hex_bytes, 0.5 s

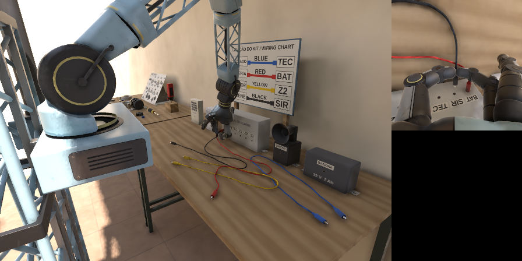R 97 408 1046, -13 95 29, -51 -32 80, 0, tips 0 -13 158, 30 98 175, 0 7 160, -30 95 176. Camera 451, -2 34 94, 100 5 0

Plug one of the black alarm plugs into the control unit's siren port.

7A47FE7FA7EC8027FCFFF800800800800800800800800800800800800
